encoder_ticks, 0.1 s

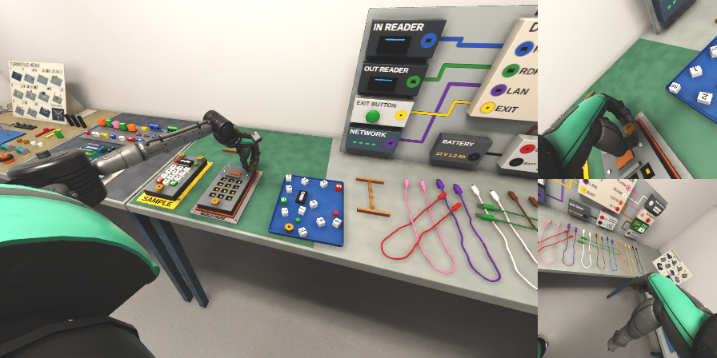R joints 118 106 -67 134 -89 103 -137, 289 -398 363, -1 1 -100, 94 -34 -1, 96, tips 15 -12 123, 21 106 124, 4 106 125, -13 107 122, -28 104 102. L joints 50 66 -51 81 63 -52 21, 571 443 56, -1 -1 -100, -99 -10 1, 24, tips 18 -28 124, 23 -66 125, 5 -67 124, -10 -40 61, -22 -40 56. Torso joints 321. Base. Camera 96 47 505, 64 43 -64, 54 -84 -3
3390,3256,1284,3569,1036,3220,491,96,15,-12,123,21,106,124,4,106,125,-13,107,122,-28,104,102,2621,2799,1467,2973,2765,1461,2282,24,18,-28,124,23,-66,125,5,-67,124,-10,-40,61,-22,-40,56,321,0,0,2048

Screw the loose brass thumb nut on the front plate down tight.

3390,3256,1284,3569,1036,3220,491,96,15,-12,123,21,106,124,4,106,125,-13,107,122,-28,104,102,2631,2757,1460,3012,2540,1311,2680,26,16,-26,125,24,-67,125,6,-68,125,-10,-40,63,-21,-40,57,321,0,0,2048
